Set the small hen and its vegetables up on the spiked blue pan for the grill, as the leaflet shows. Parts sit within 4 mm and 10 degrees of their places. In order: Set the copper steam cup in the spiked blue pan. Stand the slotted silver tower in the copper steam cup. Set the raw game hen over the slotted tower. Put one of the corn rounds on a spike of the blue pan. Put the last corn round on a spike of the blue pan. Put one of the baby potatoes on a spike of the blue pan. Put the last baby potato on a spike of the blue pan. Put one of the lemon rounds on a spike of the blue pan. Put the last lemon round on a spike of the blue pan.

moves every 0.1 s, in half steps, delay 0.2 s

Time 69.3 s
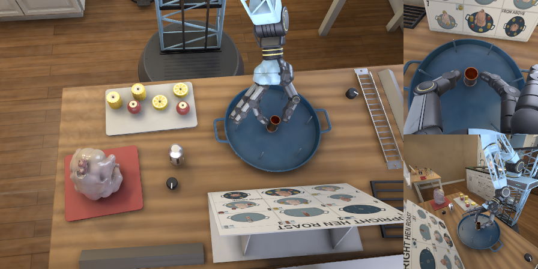C566 R565722366512564424401499484040t500467676i530624657m500531678r470624657e500578415

R479452494t500492500i500502498m500508500r500502498
R446456481498504500500t500494500
R418466470498506500500
R404476464498508500500
R400480461498508498500
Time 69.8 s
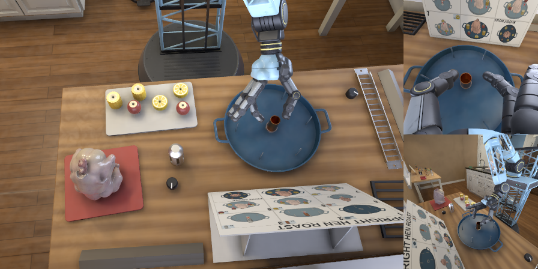C566 R560714364511564424401499485055t500460676i530622659m500538678r470622659e496569421

R400482461496508499500
R398480463496508499500
R400480464496510501500
R400480462496510501500
R400480460496510499500
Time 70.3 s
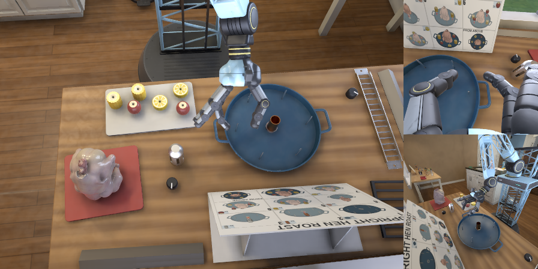C566 R533708354506561421400499492057t500459676i530622659m500539678r470622659e479563428

R398482461496508499500
R398488463496508501500
R402494464496508501500
R409500465496508499500
R428510474498506498500e454520502
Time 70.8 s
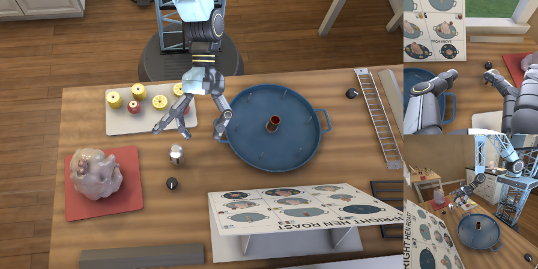C566 R505703343499559419400499501057t500459676i530622659m500539678r470622659e466561435

R459520485e468524491
R485518495e484520489
R498510498e495510493
Re502504498
hold
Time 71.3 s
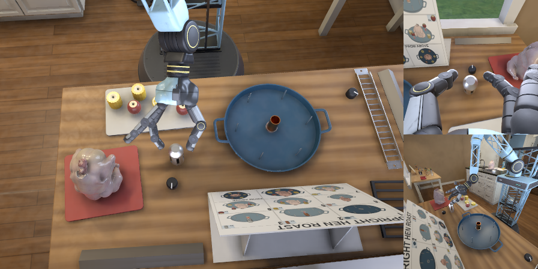C566 R490706337496558418400500504057t500459676i530622659m500539678r470622659e456565435

hold
hold
R498500502
R499504504
R499506506
R499508506
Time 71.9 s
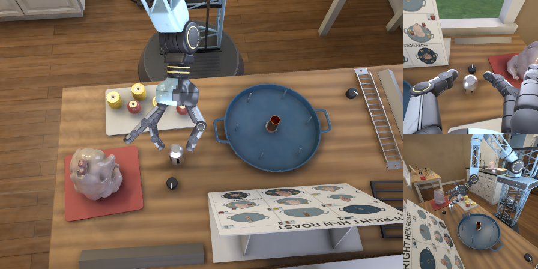C566 R490707337496558418400500505057t500459676i530622659m500539678r470622659e456565435

R501510504
R500512502
R500512500
R500512500
R500512502
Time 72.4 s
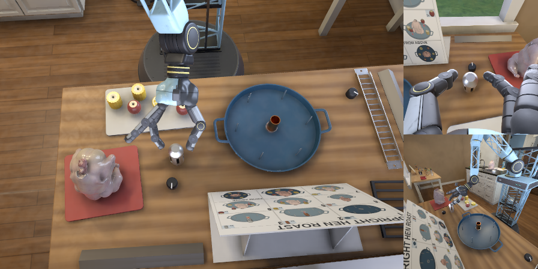C566 R490709338496558418400500505057t500459676i530622659m500539678r470622659e455567434

R500512500
R500510500
R500510500
R500512500
R500512500
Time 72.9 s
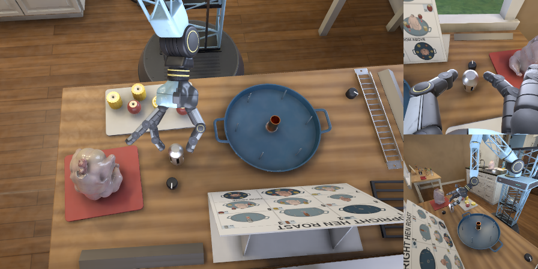C566 R490712338496558418400500505057t500459676i530622659m500539678r470622659e454570431

R500510500
R500510502
R500512502
R500512500
R500512500
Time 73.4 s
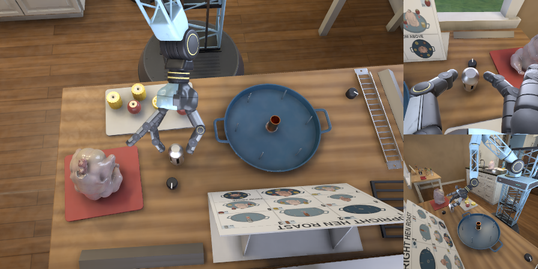C566 R490715338496557418400500505057t500459676i530622659m500539678r470622659e453573430

R500512500
R500510500
R500508500
hold
hold
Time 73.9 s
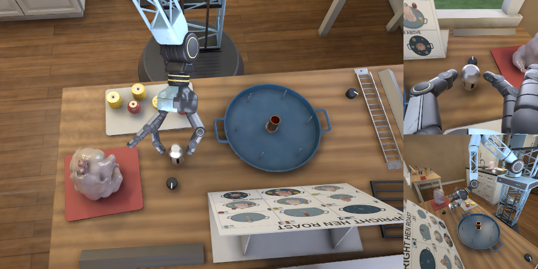C566 R490719338496558418400500505057t500459676i530622659m500539678r470622659e452575428

Rt500501500
Rt500504500m500497500
Rt500505500m500495500
Rt500505500
Rt500505500m500495500
Rt500505500m500495500
Rt500505500m500495500
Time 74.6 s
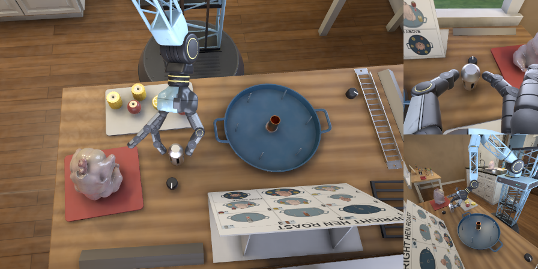C566 R490719338496558418400500505050t500463676i530622659m500536678r470622659e452576427

Rt500505500m500496500
Rt500502500m500496500
Rt500502499i500502498m500496499r500502498
Rt500506498i500499500m500490497r500499500
Rt500510497i500495504m500485496r500495504
Ri500493506r500493506
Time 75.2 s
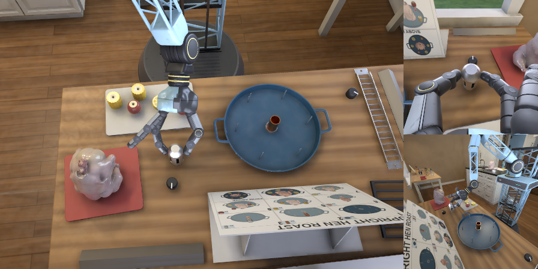C566 R490719338496558418400500505040t500467676i530622660m500531678r470622659e452576427

Rt500510497i500494505r500494505
Ri500495503m500486496r500495503
Ri500495503r500495503
hold
hold
